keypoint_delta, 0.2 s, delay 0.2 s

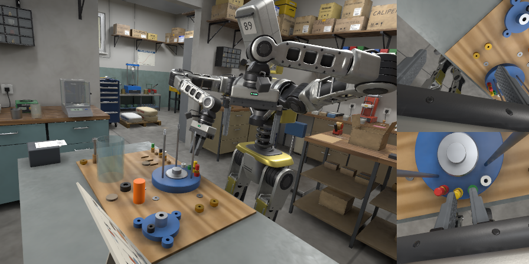R 12 327 889, -27 94 -21, -61 0 79, 21. L 144 150 570, 0 100 0, -95 0 30, 110. Base. Camera 1301, 2 26 96, 100 -9 0

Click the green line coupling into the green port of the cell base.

R441501569498500498496500509 L500500500 B500500500
